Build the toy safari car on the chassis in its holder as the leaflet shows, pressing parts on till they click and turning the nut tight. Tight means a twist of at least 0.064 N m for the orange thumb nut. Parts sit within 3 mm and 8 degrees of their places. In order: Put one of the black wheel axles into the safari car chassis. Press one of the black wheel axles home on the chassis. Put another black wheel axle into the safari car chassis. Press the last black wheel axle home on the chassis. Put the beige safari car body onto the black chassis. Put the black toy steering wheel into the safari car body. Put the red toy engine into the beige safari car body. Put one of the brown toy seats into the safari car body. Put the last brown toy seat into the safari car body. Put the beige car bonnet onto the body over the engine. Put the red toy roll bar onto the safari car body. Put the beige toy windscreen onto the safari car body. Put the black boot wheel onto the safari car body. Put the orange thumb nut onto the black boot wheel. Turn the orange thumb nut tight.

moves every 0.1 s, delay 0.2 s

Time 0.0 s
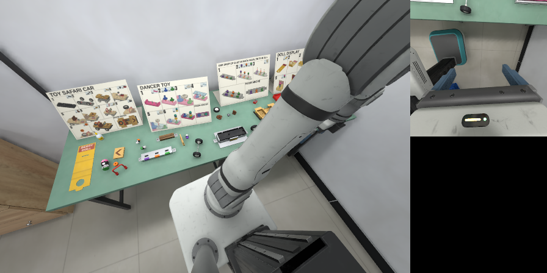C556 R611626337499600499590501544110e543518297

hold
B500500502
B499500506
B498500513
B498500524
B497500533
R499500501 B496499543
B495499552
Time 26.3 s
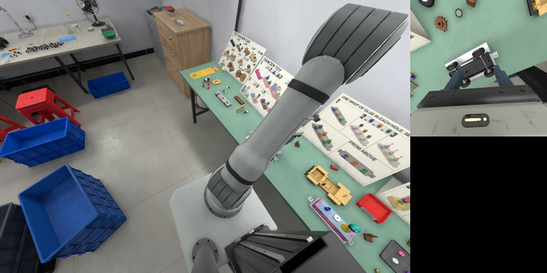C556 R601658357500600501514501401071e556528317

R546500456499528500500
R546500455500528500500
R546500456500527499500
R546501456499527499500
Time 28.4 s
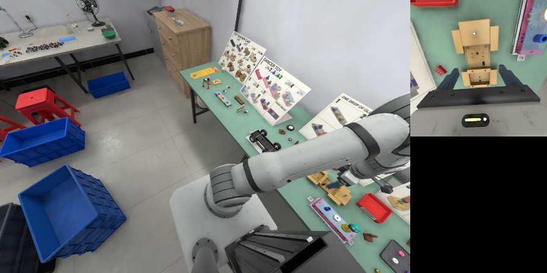C556 R657677304500600500418500443095e593549294

R500530500
R500521500
R500510500
R500503500500500500500
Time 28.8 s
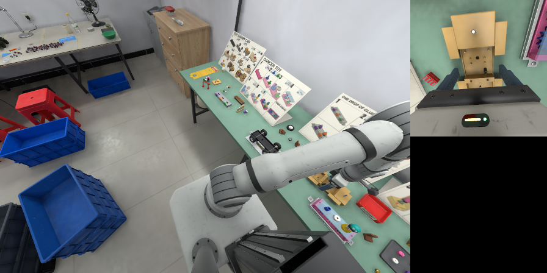C556 R657688305500600500418500443095e598557295

R500500500
R500500500500500500460
R500500500500500500460
R500500500500500500460
R500500500500500500460
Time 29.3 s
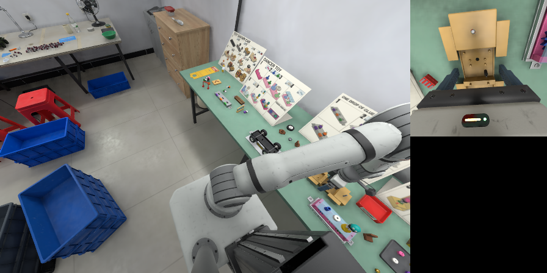C556 R657690305500600500418500443095e600558295

R500500500500500500460
R499500500500500500460
R500500500500500500490
R500500500500500500490
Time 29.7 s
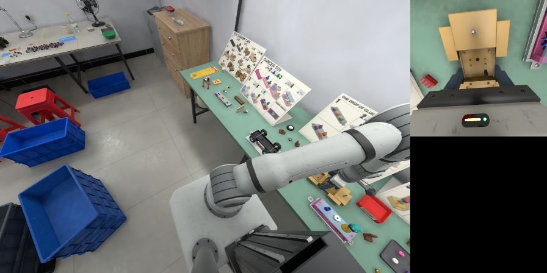C556 R657690305500600500418500443072e600559295

R500500500500500500490
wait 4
R500491501
R499479501500499500500
R497463505500492500500
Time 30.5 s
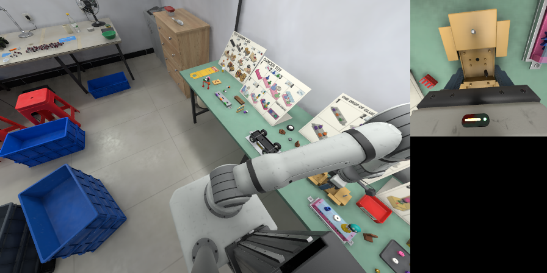C556 R657690305500600500418500443071e600558295

R494453509500483500500
R491454516500472500500
R488462520499464500500
R486471524499460501500
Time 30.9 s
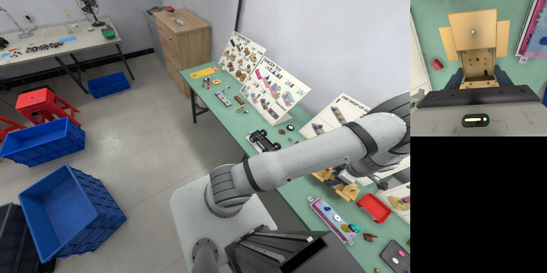C556 R656675307501600500428501431071e594550295

R485475526500460501500
R483480529500460500500
R482484530500460500500
R481488533500459500500
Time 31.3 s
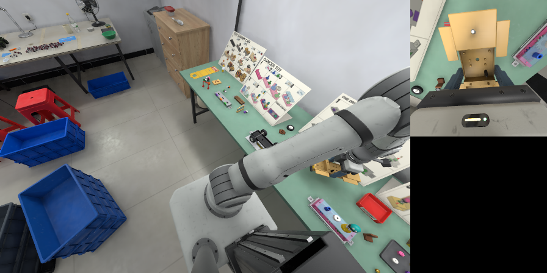C556 R650663317500600500476500403071e585542299

R480491533500459500500
R480493534500460500500
R480495534500460500500
R481498534500460500500
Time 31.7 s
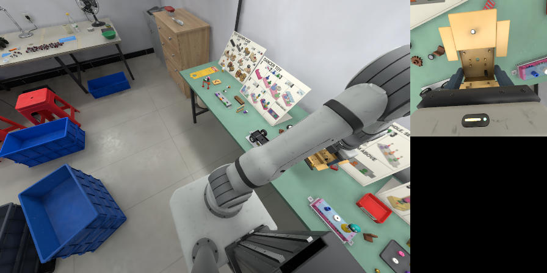C556 R642659330500600500533500406071e578537304

R481499534500460500500
R480499534500460500500
R480499534500460500500
R480499534500460500500
